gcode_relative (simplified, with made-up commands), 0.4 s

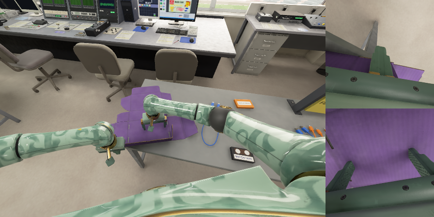R 458 -34 15, 0 0 -100, 5 100 0, 110. L 349 174 21, -1 1 -100, 7 100 1, 0. Base. Head -11 53. Camera 123 -15 626, 60 -12 -79, -20 -98 0

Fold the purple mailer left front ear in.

T1 G91 G1 X0.0 Y0.0 Z0.0 A0.0 B0.0 C0.0 S110.0
T2 G91 G1 X47.3 Y-4.1 Z-0.3
